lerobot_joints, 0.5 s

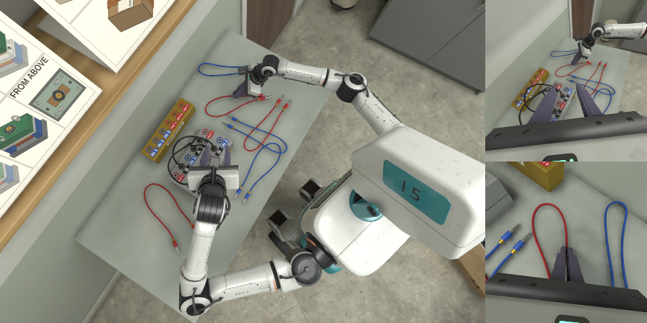R joints 80 17 -79 53 -95 61 -14, 693 -60 16, 34 37 -86, 74 -67 0, 4. L joints 92 64 -48 116 -81 85 16, 466 204 317, 54 -46 -71, -64 -77 0, 50. Torso joints 326. Base. Camera 255 284 1085, 17 -15 -97, -66 -75 0
{"right_j1.pos": 79.8, "right_j2.pos": 16.8, "right_j3.pos": -78.7, "right_j4.pos": 52.8, "right_j5.pos": -95.5, "right_j6.pos": 61.1, "right_j7.pos": -14.4, "right_grip.pos": 3, "left_j1.pos": 91.7, "left_j2.pos": 64.3, "left_j3.pos": -47.5, "left_j4.pos": 116.3, "left_j5.pos": -80.6, "left_j6.pos": 85.1, "left_j7.pos": 16.2, "left_grip.pos": 39, "t1.pos": 326.1, "forward.pos": 0.0, "left.pos": 0.0, "turn_left.pos": 0.0}

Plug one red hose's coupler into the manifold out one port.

{"right_j1.pos": 81.5, "right_j2.pos": 20.4, "right_j3.pos": -77.9, "right_j4.pos": 58.7, "right_j5.pos": -95.4, "right_j6.pos": 62.1, "right_j7.pos": -11.8, "right_grip.pos": 0, "left_j1.pos": 91.7, "left_j2.pos": 64.3, "left_j3.pos": -47.5, "left_j4.pos": 116.3, "left_j5.pos": -80.6, "left_j6.pos": 85.1, "left_j7.pos": 16.2, "left_grip.pos": 39, "t1.pos": 326.1, "forward.pos": 0.0, "left.pos": 0.0, "turn_left.pos": 0.0}
